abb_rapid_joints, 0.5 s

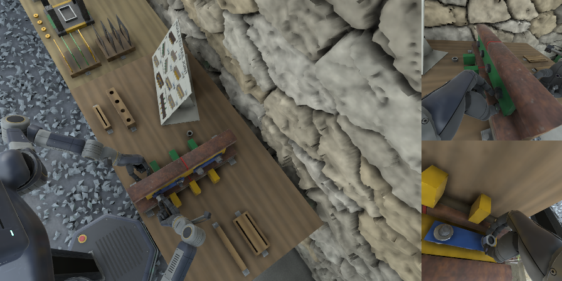R joints 52 43 -80 91 91 -82 128, 413 -19 82, -3 100 -8, -28 -8 -96, 20, tips 14 28 124, 24 61 125, 5 64 125, -10 43 56, -22 42 51. L joints 88 62 -119 122 48 -28 62, 394 104 89, 1 -71 -71, -100 0 0, 10, tips 15 -30 124, 15 -65 126, 6 -43 74, -10 -40 66, -21 -39 60. Torso joints 560. Base. Camera 374 -294 1286, 27 30 -91, 83 -55 7
T_ROB_R: MoveAbsJ [51.9,43.1,-80.0,90.8,90.8,-81.9,127.7], vmax, fine, tool0;
T_ROB_R: g_MoveTo 19.8;
T_ROB_R: Set_thumb [14.2,27.9,124.0];
T_ROB_R: Set_index [24.0,61.4,125.1];
T_ROB_R: Set_middle [5.4,64.0,125.2];
T_ROB_R: Set_ring [-10.0,43.3,55.8];
T_ROB_R: Set_little [-21.9,42.1,51.0];
T_ROB_L: MoveAbsJ [87.7,61.8,-119.2,122.2,47.9,-27.8,62.0], vmax, fine, tool0;
T_ROB_L: g_MoveTo 9.5;
T_ROB_L: Set_thumb [15.2,-29.6,124.3];
T_ROB_L: Set_index [14.9,-64.9,125.6];
T_ROB_L: Set_middle [6.4,-43.4,74.4];
T_ROB_L: Set_ring [-9.9,-40.3,66.4];
T_ROB_L: Set_little [-21.3,-39.2,59.9];
Set_torso [559.9];
Set_base [0.0,0.0,0.0];

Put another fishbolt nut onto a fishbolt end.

T_ROB_R: MoveAbsJ [51.8,43.1,-80.1,90.8,90.7,-81.9,127.7], vmax, fine, tool0;
T_ROB_R: g_MoveTo 28.6;
T_ROB_R: Set_thumb [14.2,22.8,124.2];
T_ROB_R: Set_index [24.2,66.1,125.2];
T_ROB_R: Set_middle [5.4,69.1,125.4];
T_ROB_R: Set_ring [-10.1,43.6,55.6];
T_ROB_R: Set_little [-21.3,41.3,51.4];
T_ROB_L: MoveAbsJ [87.5,61.7,-119.3,122.2,47.9,-27.8,61.9], vmax, fine, tool0;
T_ROB_L: g_MoveTo 9.2;
T_ROB_L: Set_thumb [15.3,-29.8,124.8];
T_ROB_L: Set_index [15.1,-63.7,125.7];
T_ROB_L: Set_middle [6.3,-43.2,74.7];
T_ROB_L: Set_ring [-10.0,-40.2,66.5];
T_ROB_L: Set_little [-20.9,-38.4,59.4];
Set_base [0.2,0.0,0.0];
